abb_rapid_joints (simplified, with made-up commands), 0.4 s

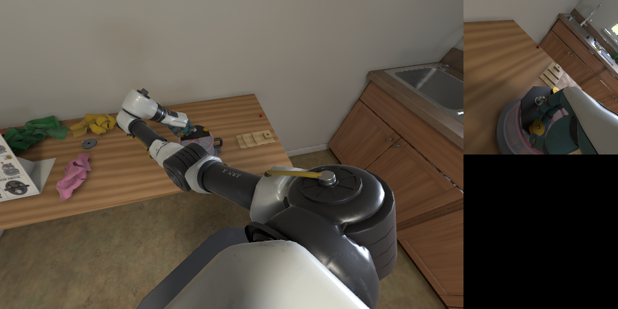R joints 55 -7 37 -39 -106 110, 584 -261 141, 0 0 -100, -33 -94 0, 18, tips 15 29 124, 24 63 125, 6 62 125, -10 43 56, -22 42 51. Torso joints 456. Base. Head -43 53. Camera 48 -53 690, 44 -41 -80, -68 -73 0
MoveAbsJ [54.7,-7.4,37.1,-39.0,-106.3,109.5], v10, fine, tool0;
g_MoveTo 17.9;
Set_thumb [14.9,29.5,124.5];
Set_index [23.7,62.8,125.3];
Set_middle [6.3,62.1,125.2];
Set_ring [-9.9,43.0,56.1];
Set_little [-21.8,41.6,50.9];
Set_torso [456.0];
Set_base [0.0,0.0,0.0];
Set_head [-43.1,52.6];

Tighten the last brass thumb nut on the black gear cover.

MoveAbsJ [40.0,-7.9,64.3,-42.2,-94.0,70.8], v300, fine, tool0;
g_MoveTo 26.6;
Set_thumb [14.0,24.3,124.7];
Set_index [24.2,67.2,125.3];
Set_middle [6.2,67.4,125.2];
Set_ring [-10.1,43.3,56.0];
Set_little [-21.4,41.3,51.3];
Set_base [0.2,0.0,0.0];
Set_head [-42.9,52.6];
